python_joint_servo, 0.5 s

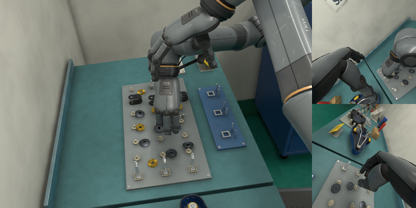R joints 29 13 -31 97 50 -82 -36, 529 29 128, 0 0 -100, 13 99 0, 16, tips 16 30 124, 25 63 125, 6 63 125, -13 40 66. L joints 53 54 -40 137 49 -104 75, 497 92 369, 0 0 -100, -100 0 0, 96, tips 17 13 122, 29 -106 123, 6 -107 125, -18 -107 121. Torso joints 743. Camera 516 642 753, 7 -75 -66, -100 -1 -8
right.servo_j([0.506, 0.224, -0.544, 1.687, 0.878, -1.434, -0.631])
right.gripper.move(0.016)
right.move_thumb(0.016, 0.030, 0.124)
right.move_index(0.025, 0.063, 0.125)
right.move_middle(0.006, 0.063, 0.125)
right.move_ring(-0.013, 0.040, 0.066)
left.servo_j([0.925, 0.942, -0.703, 2.386, 0.856, -1.814, 1.302])
left.gripper.move(0.096)
left.move_thumb(0.017, 0.013, 0.122)
left.move_index(0.029, -0.106, 0.123)
left.move_middle(0.006, -0.107, 0.125)
left.move_ring(-0.018, -0.107, 0.121)
torso.move(0.743)

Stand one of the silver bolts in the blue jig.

right.servo_j([0.654, 0.207, -0.750, 1.435, 1.061, -1.273, -0.822])
right.move_ring(-0.013, 0.040, 0.067)
left.servo_j([0.925, 0.941, -0.704, 2.386, 0.856, -1.815, 1.303])
